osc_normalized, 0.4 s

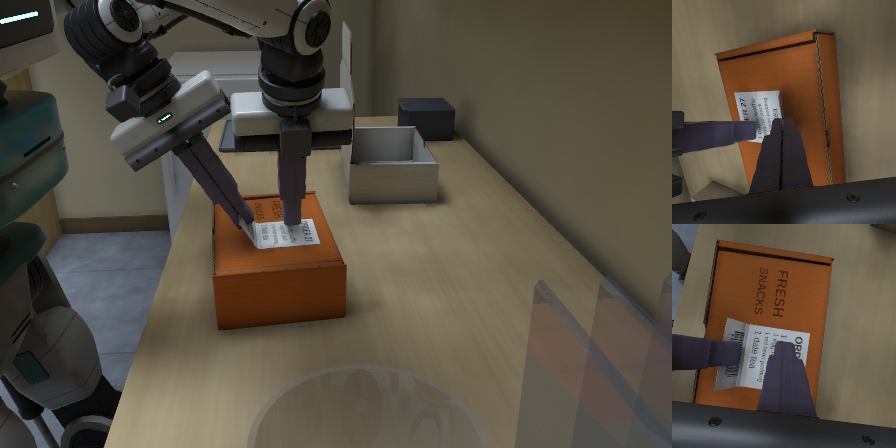R 469 -66 98, -4 34 -94, 99 14 1, 0. L 408 -81 102, 49 7 -87, -86 -12 -50, 0. Base. Camera 503 -768 401, 3 91 -41, 100 -3 0

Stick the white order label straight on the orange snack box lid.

[-0.088, -0.014, -0.125, 0.000, 0.000, 0.000, 1.00, 0.001, -0.004, -0.001, 0.003, -0.008, -0.002, 0.65, 0.000, 0.000, 0.000]
